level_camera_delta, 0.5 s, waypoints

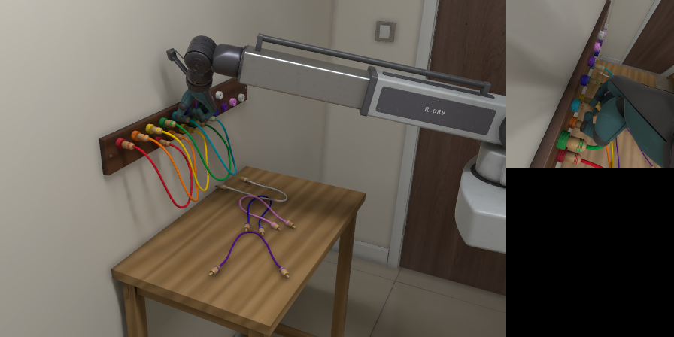R -179 474 1330, -53 85 -2, 50 34 79, 0, tips 17 35 105, 19 58 102, 7 32 70, -8 29 64, -17 31 56. Base. Camera 784, 0 42 91, 100 -1 0

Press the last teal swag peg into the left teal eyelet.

R496500505500500500500t506531473i507474475m500500500r500499498l501500501 B500500500
